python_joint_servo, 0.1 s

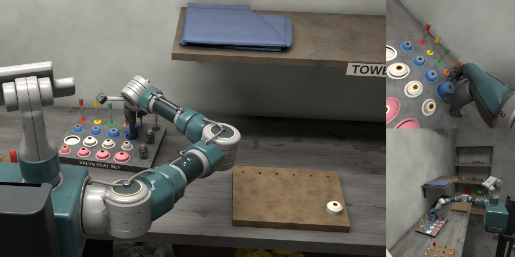R joints 83 37 -81 88 58 -64 44, 668 -80 64, 3 1 -100, 98 21 3, 34, tips 15 21 124, 24 70 125, 6 70 125, -10 43 56, -22 42 51. Torso joints 589. Base. Camera -797 -336 1058, 83 3 -56, 5 -100 2
arm.servo_j([1.442, 0.638, -1.418, 1.541, 1.010, -1.121, 0.765])
arm.gripper.move(0.034)
arm.move_thumb(0.015, 0.021, 0.124)
arm.move_index(0.024, 0.070, 0.125)
arm.move_middle(0.006, 0.070, 0.125)
arm.move_ring(-0.010, 0.043, 0.056)
arm.move_little(-0.022, 0.042, 0.051)
torso.move(0.589)
base.move(0.000, 0.000, 0.000)

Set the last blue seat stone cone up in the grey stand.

arm.servo_j([1.434, 0.638, -1.421, 1.542, 1.003, -1.121, 0.772])
arm.gripper.move(0.019)
arm.move_thumb(0.016, 0.034, 0.122)
arm.move_index(0.023, 0.064, 0.124)
arm.move_middle(0.006, 0.065, 0.123)
arm.move_ring(-0.011, 0.043, 0.056)
arm.move_little(-0.021, 0.041, 0.051)
